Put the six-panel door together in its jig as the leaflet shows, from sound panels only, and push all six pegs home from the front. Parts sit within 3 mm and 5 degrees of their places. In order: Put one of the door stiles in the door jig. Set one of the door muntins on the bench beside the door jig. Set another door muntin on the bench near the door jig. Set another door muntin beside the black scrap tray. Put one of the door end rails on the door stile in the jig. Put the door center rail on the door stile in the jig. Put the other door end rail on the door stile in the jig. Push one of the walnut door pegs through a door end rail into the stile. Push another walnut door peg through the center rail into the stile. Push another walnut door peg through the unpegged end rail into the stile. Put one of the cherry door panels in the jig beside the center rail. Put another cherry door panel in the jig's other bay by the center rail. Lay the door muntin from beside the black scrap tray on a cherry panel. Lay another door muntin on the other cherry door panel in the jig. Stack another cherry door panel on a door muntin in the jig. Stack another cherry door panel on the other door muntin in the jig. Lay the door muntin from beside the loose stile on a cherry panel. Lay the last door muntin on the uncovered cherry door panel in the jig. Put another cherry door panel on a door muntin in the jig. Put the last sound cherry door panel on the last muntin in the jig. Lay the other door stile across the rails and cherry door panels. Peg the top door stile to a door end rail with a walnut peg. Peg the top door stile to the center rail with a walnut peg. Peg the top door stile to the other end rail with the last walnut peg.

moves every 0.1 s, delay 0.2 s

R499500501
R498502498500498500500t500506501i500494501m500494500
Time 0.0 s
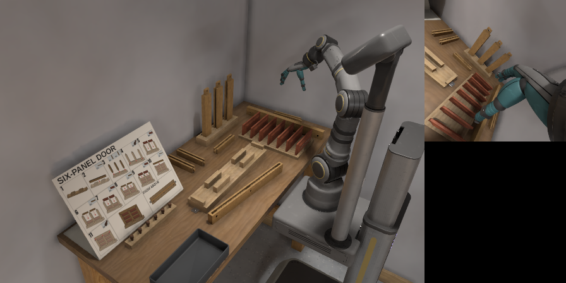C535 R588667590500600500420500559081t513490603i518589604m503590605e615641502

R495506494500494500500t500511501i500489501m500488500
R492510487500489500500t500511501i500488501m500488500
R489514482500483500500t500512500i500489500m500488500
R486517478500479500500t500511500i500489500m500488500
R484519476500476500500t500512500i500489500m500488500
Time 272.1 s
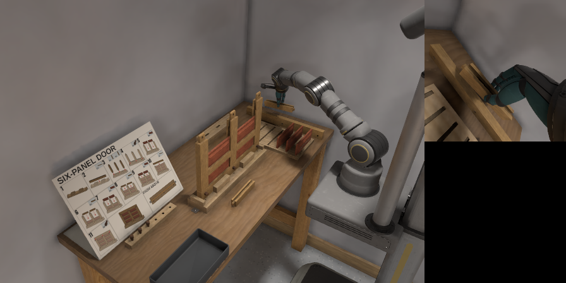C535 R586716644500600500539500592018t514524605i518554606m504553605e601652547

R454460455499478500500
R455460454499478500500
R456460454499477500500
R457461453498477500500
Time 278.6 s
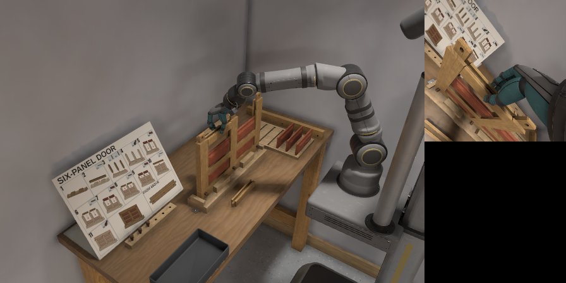C535 R509676521504600497414505551018t514524605i518554605m504553605e609622503

R500520501
R501516501
R500510501
hold
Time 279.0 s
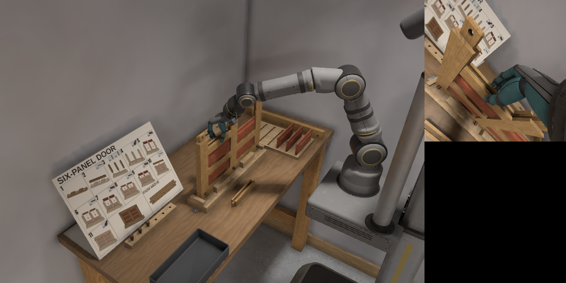C535 R509686521504600497414505551018t514524605i518554605m504553605e608623503

hold
hold
hold
Rt499501500i500499500m500501500
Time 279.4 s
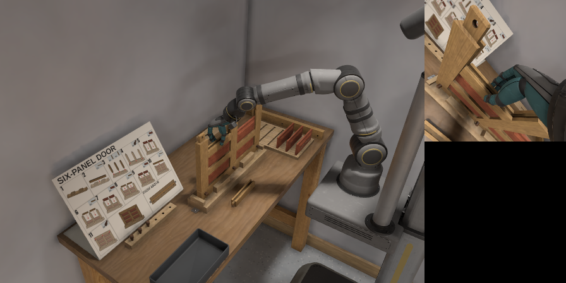C535 R509689521504600497414505551018t514524605i518554605m504553605e607623503

R501497501t501500500i500499500m500499500
R501491501t500499500i500501500m500501500
R501483500t500499500i500502500m500501500
R504479496t500498500i500503500m500502500
R508479489t500497500i500503500m500503500
R514483479t499492499i500508500m500508500
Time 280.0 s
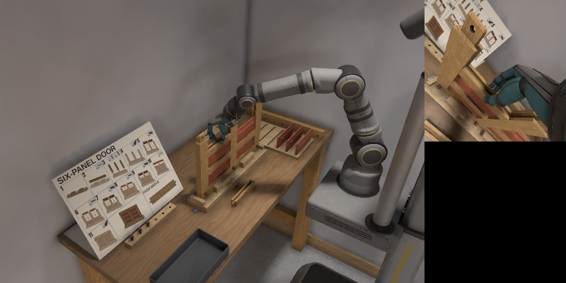C535 R509686521504600497414505551021t514522606i518556606m504555606e608623503

R519488469500501500500t499494499i500505500
R521499464500501501500t499497499
R521511462501501501500
R519528465501501501500
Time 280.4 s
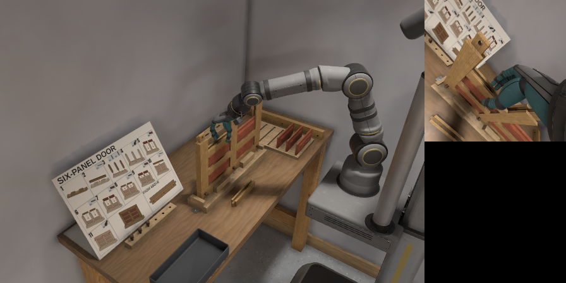C535 R513681514503600497414504551034t513515605i518563606m504562606e612621501

R518542469
R517556478501501501500
R517565487
R518570498500502501500
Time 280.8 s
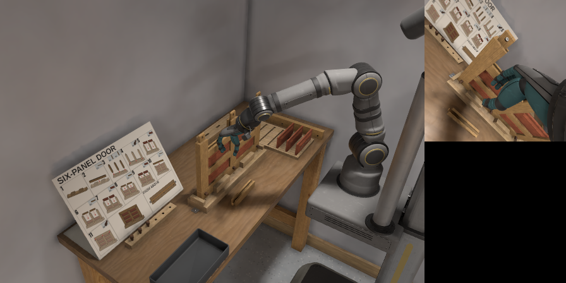C535 R519690503502600499415502552034t513516605i518563606m504563606e616619498

R520570508500502501500
R523567518
R526562525501501501500
R527554528
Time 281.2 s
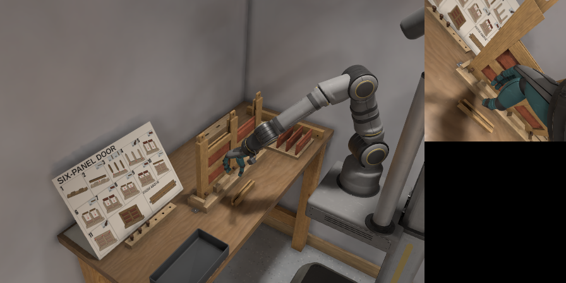C535 R524711502501600500416501554034t513516605i518563606m504563606e613620497

R526545526
R520535520
R513526512
R507517506
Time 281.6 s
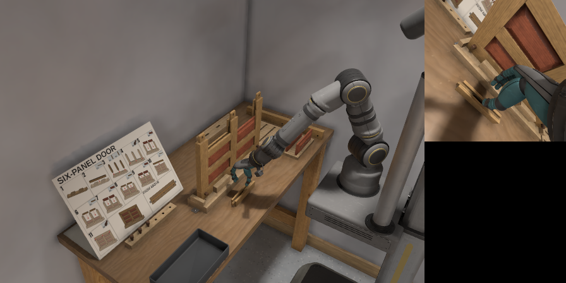C535 R532728510500600501416500555034t513516605i518563606m504563606e608622495

hold
hold
hold
hold
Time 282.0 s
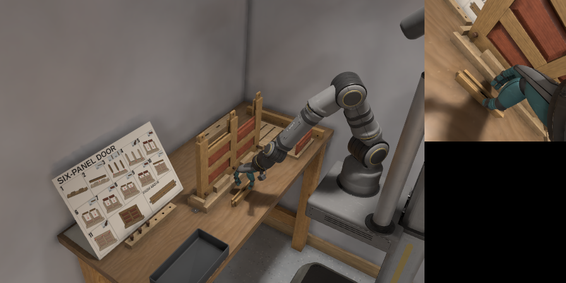C535 R534733512500600500416500555034t513516605i518563606m504563606e605624493

hold
R499507502
R498514502500499500500
R498519502
R499519502
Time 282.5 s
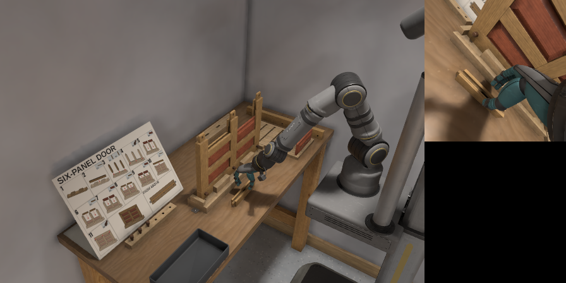C535 R534734512500600501416500555034t513516605i518563606m504563606e605624492

R500514501
hold
hold
R500501501
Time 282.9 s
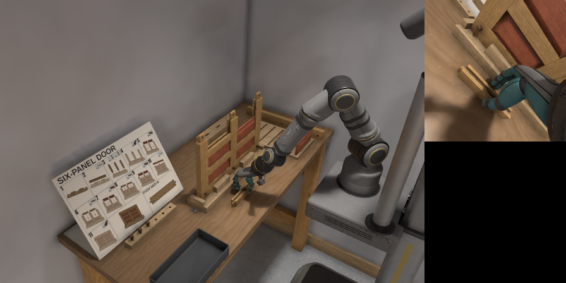C535 R534739513500600501416500554034t513516605i518563606m504563606e600627493

hold
hold
hold
Rt500507500i500494500m500494500
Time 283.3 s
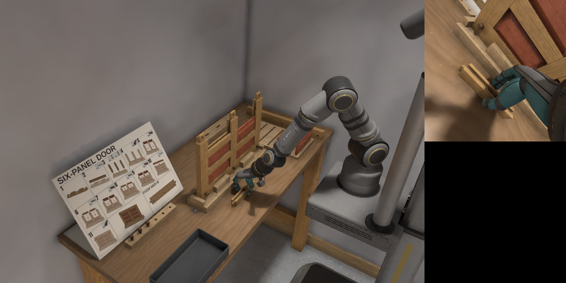C535 R534740513500600501416500554034t513516605i518563606m504563606e599628493

Rt501509500i500491500m500491500
hold
hold
Rt500504499i500497499
Rt500506499i500495498m500497499
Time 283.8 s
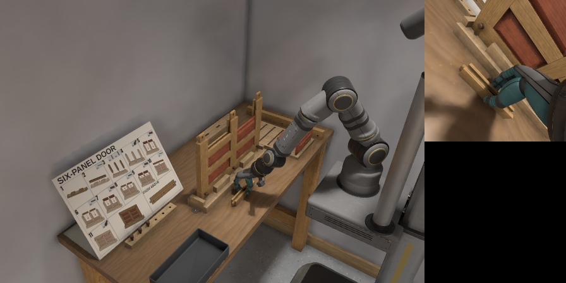C535 R534740513500600501416500554020t514523605i518556606m504555606e599628493

Rt500508498i500494497m499496498
Rt500509498i500493497m499495497
Rt500511498i500493498m500495498
Rt500513497i500493499m500495498
Rt500515496m501495499
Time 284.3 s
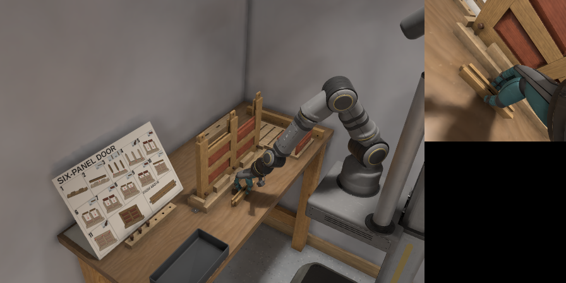C535 R534740513500600501416500554018t514523605i518554605m503553605e599628493

hold
hold
R501492501
R501483501e513493494
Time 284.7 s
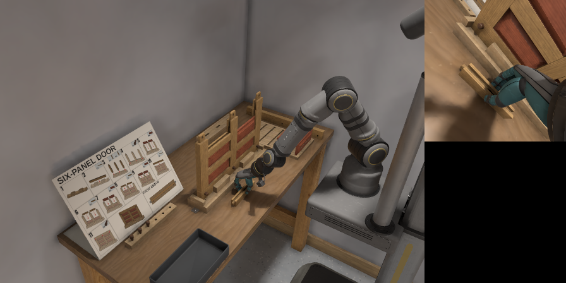C535 R534740513500600501416500554017t513524605i518554606m503554605e599628493

R500474501e520489493
R500469501e523487496
R500470500e522488502
R500475500
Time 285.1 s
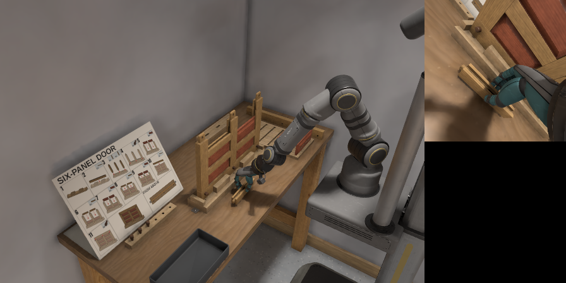C535 R534737513500600501416500554017t513524605i518554606m503554606e602626492

R500484500499499500500
hold
hold
R501499501500500500500
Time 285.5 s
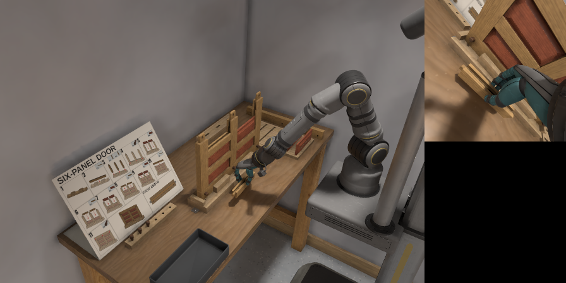C535 R534729513500600500416500554017t513524605i518554606m503554606e608623493

hold
hold
hold
R500489502
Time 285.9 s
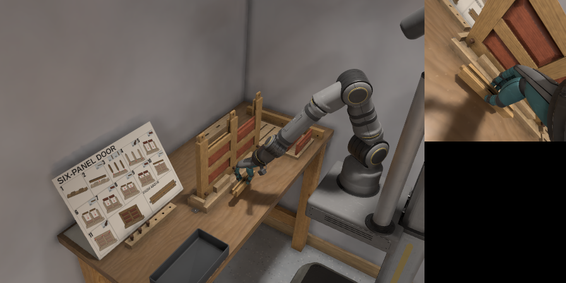C535 R534728513500600500415500553017t513524605i518554606m503554606e609622493

R500476504
R500460507500501500500
R502447510
R504437514499501499500
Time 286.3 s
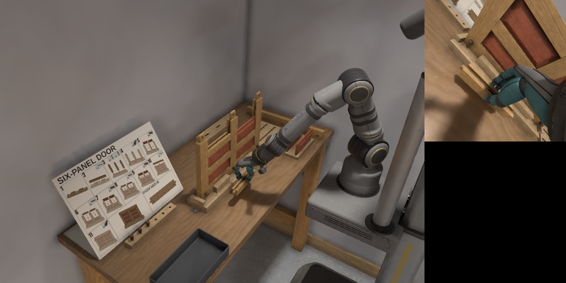C535 R534726513500600500416500554017t513524605i518554606m503554606e611621494

R506432517499501499500
R508429521499501499500
R509429524499501499500
R510430528499502499500
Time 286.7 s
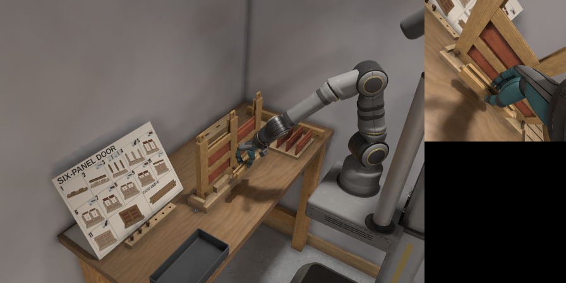C535 R535708517500600500416500555017t513524605i518554606m503554606e623617499

R510432532
R510434536499502499500
R510436540
R509440545
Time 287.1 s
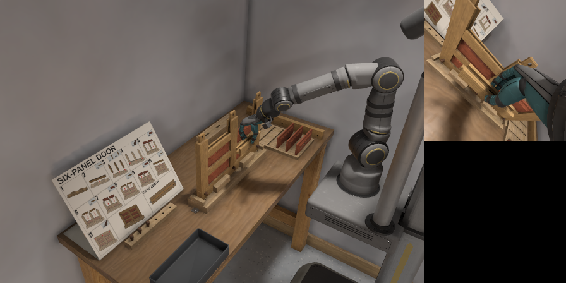C535 R537686524501600499418501557017t513524605i518554606m503554606e635616502

R507445551500500499500
R503454555
R498465556
R492480552
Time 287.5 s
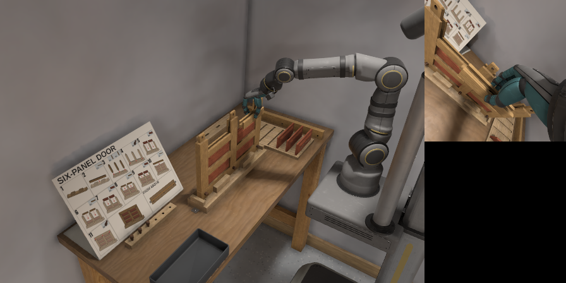C535 R540667537501600498418502558017t513524605i518554606m503554606e638616503

R488493545
R489504533
R491509521
R495509511
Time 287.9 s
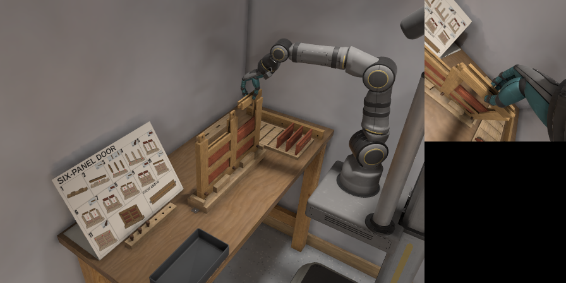C535 R539659553502600498418503557017t513524605i518554606m503554606e629617504

hold
hold
hold
hold
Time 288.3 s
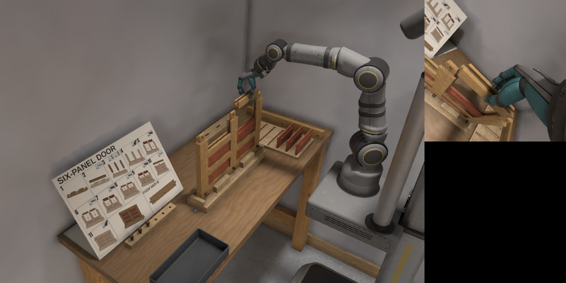C535 R537661558502600498418503557017t513524605i518554606m503554606e625617504

hold
R500503500502500499500
R500507500504501498500
R499512500504501498500
R499516500503500498500
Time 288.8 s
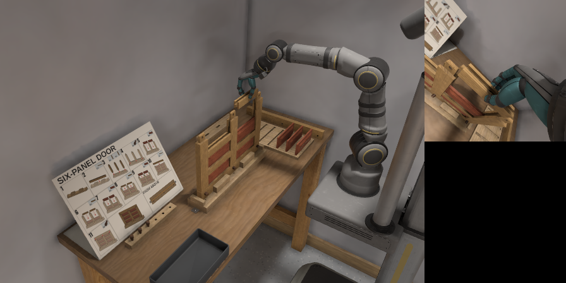C535 R537662559502600499418502557017t513524605i518554606m503554606e625617504

R499517500
R500517500
R500516500500500501500
R501515501499500501500
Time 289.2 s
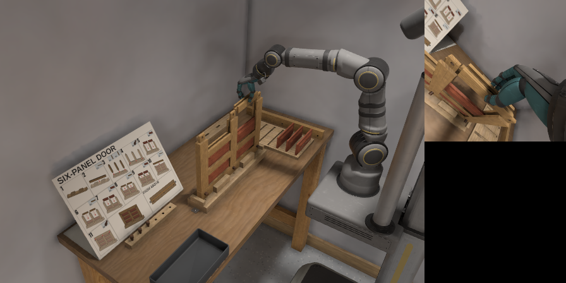C535 R537666559504600503418502558017t513524605i518554606m503554606e625617504

R501515502497500502500
R501513503496500503500
R501510503
hold
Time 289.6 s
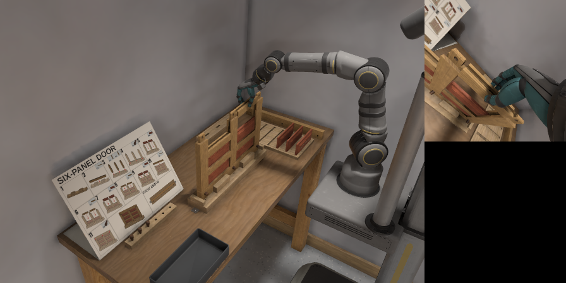C535 R537671558503600502418502558017t513524605i518554606m503554606e625617504

hold
hold
hold
R500508500
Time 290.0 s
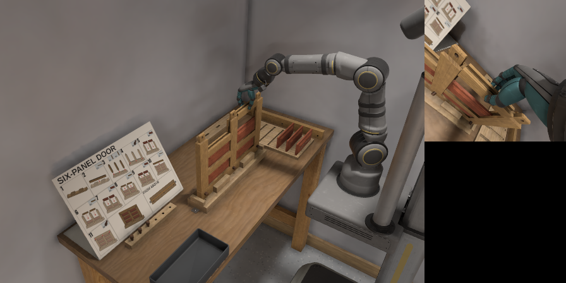C535 R537673559501600499418501558017t513524605i518554606m503554606e625617504

R500517500
R500528500
R500533501
R500531501
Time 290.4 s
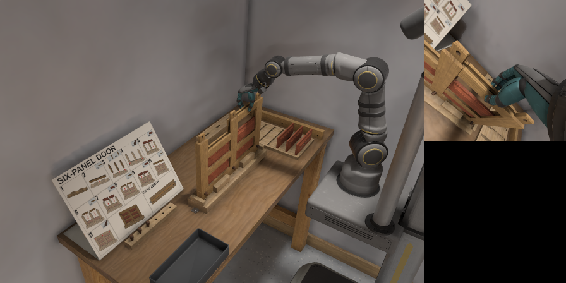C535 R537675559501600499418501558017t513524605i518554606m503554606e625617504

R501526501
R501520501
R500516501
R500511501
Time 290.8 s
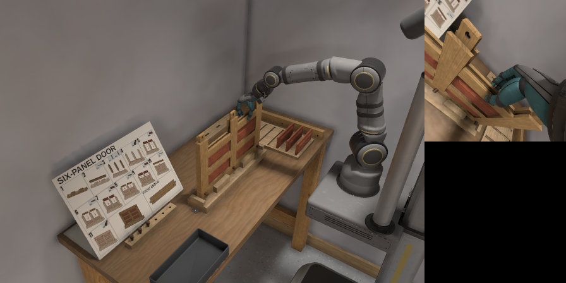C535 R537685559501600499418502558017t513524605i518554606m503554606e623618505

hold
hold
hold
hold
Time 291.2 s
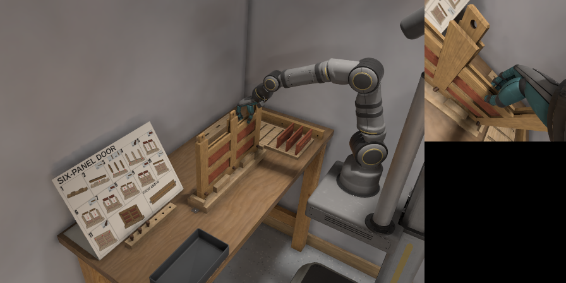C535 R537689559501600499418501558017t513524605i518554606m503554606e621618505

Rt499501500i500499500m500499500
R500497501i500499500m500499500
R500489501t500499500i500501500m500501500
R501480501
R503467501t500499500i500502500m500502500
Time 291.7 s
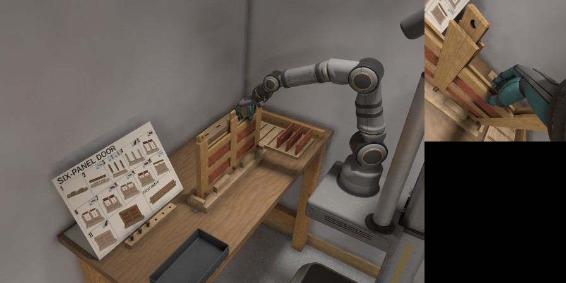C535 R537689559501600499418501558019t513523605i518555606m503554606e621618505

R507457503t500498500i500503500m500503500
R514449508t500495500i500505500m500506500
R522445514m500505499
R530447523t500497499m500503499
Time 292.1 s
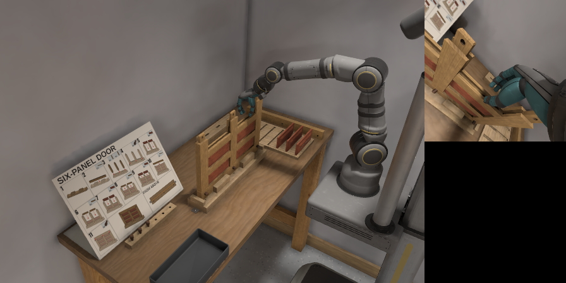C535 R538679559501600499418501558023t513521605i518557606m503557606e624617505

R536454531500501500500
R541467538
R544481543
R546496546i499500499
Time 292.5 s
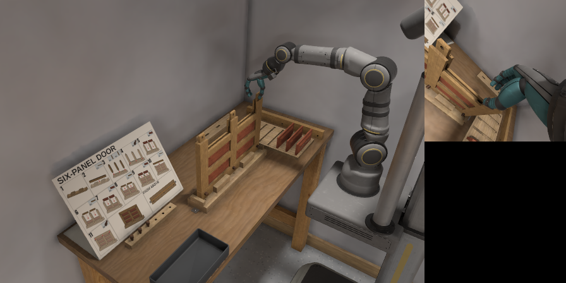C535 R547663566501600499418501558030t513518604i518560606m503561605e630616505

R547510548
R546525547
R544536544
R540545540
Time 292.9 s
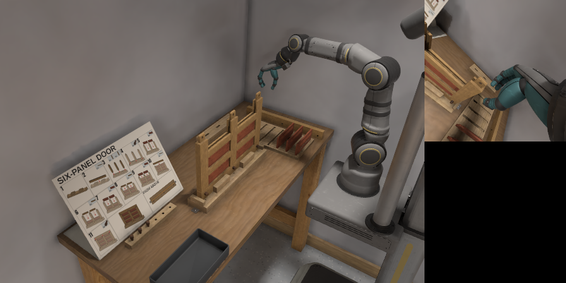C535 R561662580501600499419501558030t513518604i518560605m503561605e632616506

R537552536501501500500
R534557532e477505512
R532561528e473507515
R529564524
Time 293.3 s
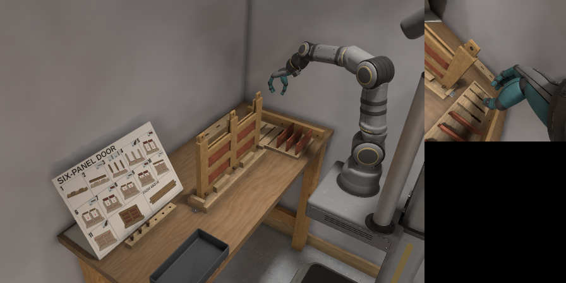C535 R574676592501600499419501558030t513518604i517560605m503561605e629617508

R526566521501501500500
R524568517
R521568514
R518564510
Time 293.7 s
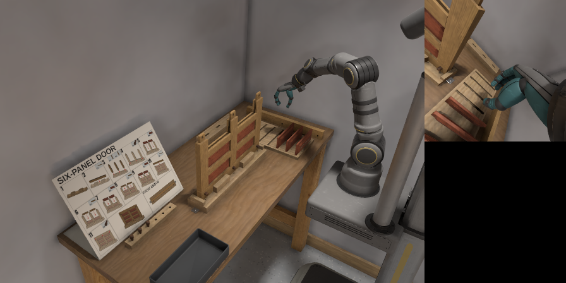C535 R582693598501600499419501559030t513518604i517560605m503561605e620620514

R515558507
R511546504
R507535502
R503521501
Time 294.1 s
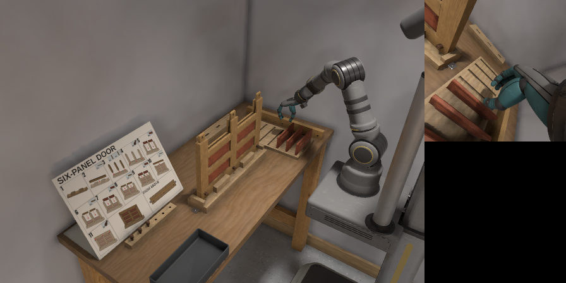C535 R588715602501600500419501559030t513518604i517560605m503561605e614624523

R501511501
hold
hold
hold
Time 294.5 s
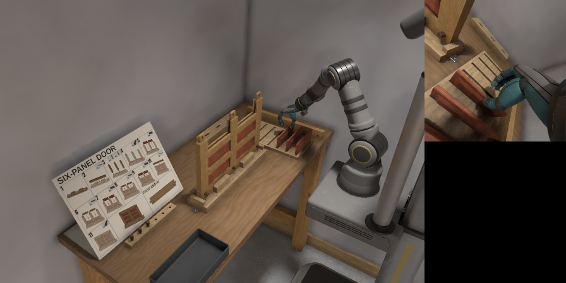C535 R589722602501600500419501559030t513518604i517560605m503561605e613627528

hold
hold
hold
R499500499
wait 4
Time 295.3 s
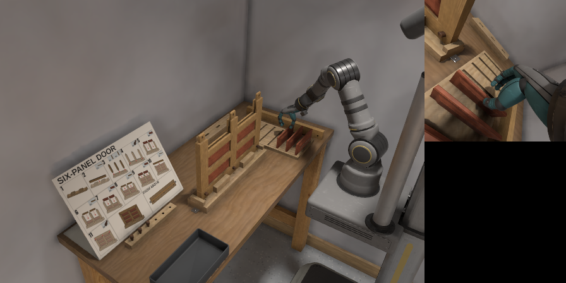C535 R589722602500600500419500559030t513518604i517560605m503561605e613627528

R500507500t500504500i500496500m500496500
R500514500t500507499i500497500m500498500
R501520500t500501500i500499500
R501520501t500503500i500499500m500499500e492509509
R500514501t501511497i500492498m500495498
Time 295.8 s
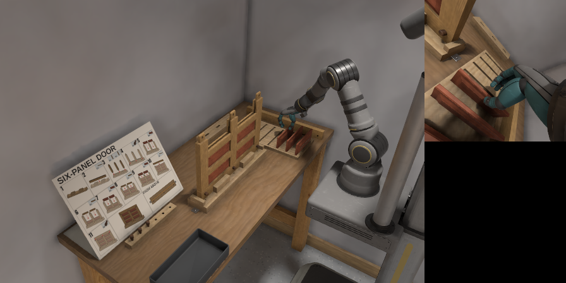C535 R589725602500600500419501559024t513522604i517558605m503559605e612628529

R500508500t500501500i500499500m500499500
Rt501509498i500494499m500496499
R500501500t499495502i500503501m500501501
Rt500502500i500499500m500499500
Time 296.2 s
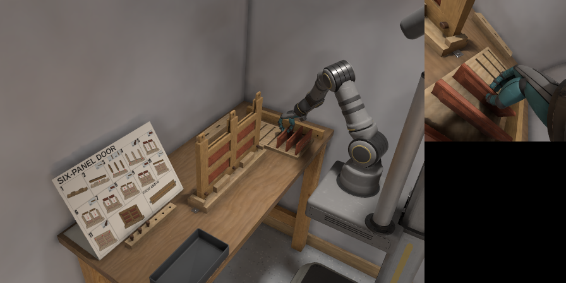C535 R589729602500600500419500559016t513527603i517554604m503556604e610630531

Rt499494501i500504501m500502501
Rt500504501i500493500m500493501
hold
Ri500493500m500492500
Ri500496500
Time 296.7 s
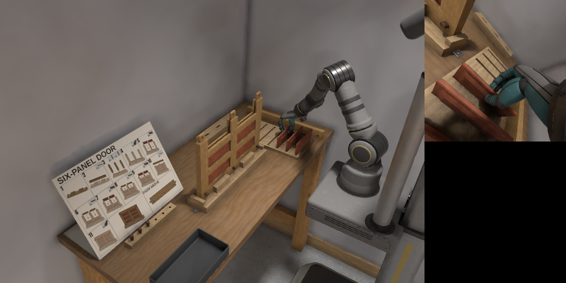C535 R589729602500600500419500559014t513526604i518553605m503553606e610630531

Rt500502500m500497500
Rt500504499i500497500
Rt500505499i500496500m500497499
Rt500507498i500495499m500496498
Rt500508497
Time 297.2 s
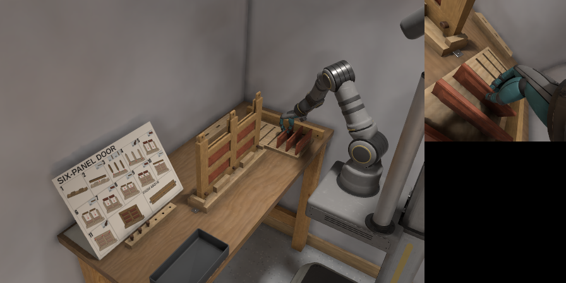C535 R589729602500600500419500559006t513529605i518547605m503548606e610630531

Rt500509497m500496498
Rt500510496
hold
hold
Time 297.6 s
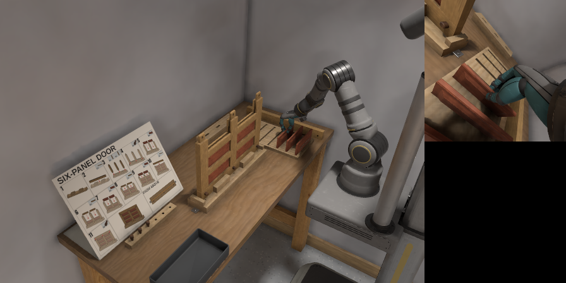C535 R589729602500600500419500559004t513530605i518546606m503547605e610630531

R500492500
R500484500
R500474500
R500469500
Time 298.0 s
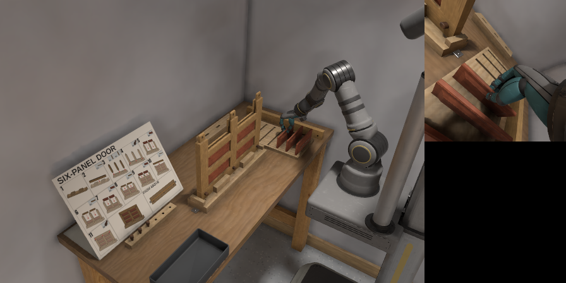C535 R589729602501600500419500559004t513530604i518547606m503547605e610630531

R500470501
R500475501
R500484501
hold
